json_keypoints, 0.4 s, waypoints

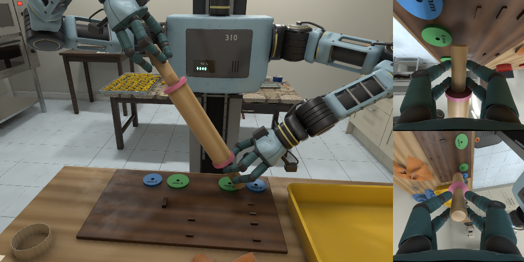R 403 -128 351, 1 54 -84, -98 15 9, 21, tips 19 -18 131, 19 19 131, -19 18 131, -19 -18 131. L 408 42 93, -1 -76 -65, 100 -1 0, 20, tips 19 19 130, 19 -18 131, -19 -18 131, -19 18 130. Base. Camera 943 -13 457, -89 -6 -44, -7 100 1
{"right": {"points": [402.2, -193.2, 452.0, 423.5, -131.1, 349.6, 383.4, -124.8, 353.1], "thumb": [18.5, -18.3, 131.0], "index": [18.6, 18.6, 131.4], "middle": [-18.6, 18.5, 131.3], "ring": [-18.6, -17.9, 131.0]}, "left": {"points": [409.0, 132.7, 171.6, 428.4, 41.8, 93.1, 388.1, 42.2, 93.0], "thumb": [18.5, 19.0, 130.4], "index": [18.6, -17.6, 130.8], "middle": [-18.6, -17.6, 130.7], "ring": [-18.6, 18.5, 130.2]}, "base": [0.0, 0.0, 0.000]}

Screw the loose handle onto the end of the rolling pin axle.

{"right": {"points": [401.8, -193.8, 452.6, 417.7, -130.8, 350.6, 388.2, -126.3, 353.2], "thumb": [18.5, -13.3, 131.0], "index": [18.6, 12.6, 131.4], "middle": [-18.6, 12.5, 131.3], "ring": [-18.6, -12.9, 131.1]}, "left": {"points": [408.6, 133.5, 171.9, 420.4, 41.9, 94.2, 395.2, 42.2, 94.1], "thumb": [18.5, -7.8, 117.6], "index": [18.6, 23.7, 103.7], "middle": [-18.6, 25.4, 97.7], "ring": [-18.6, -25.5, 97.1]}, "base": [-0.1, -0.2, 0.000]}
